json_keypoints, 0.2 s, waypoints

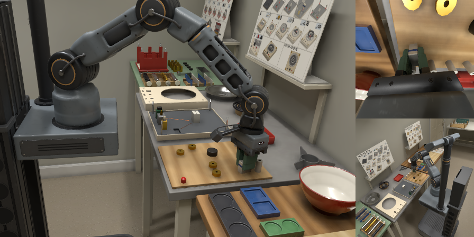R 533 -236 36, 0 -1 -100, -26 96 0, 17. Base. Camera 178 -964 501, 19 90 -40, 98 -19 5
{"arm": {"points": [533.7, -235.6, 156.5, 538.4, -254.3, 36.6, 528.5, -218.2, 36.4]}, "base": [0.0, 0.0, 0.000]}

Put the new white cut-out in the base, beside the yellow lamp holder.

{"arm": {"points": [533.8, -235.6, 176.5, 536.1, -246.1, 56.5, 530.7, -226.4, 56.5]}, "base": [0.1, 0.0, 0.001]}
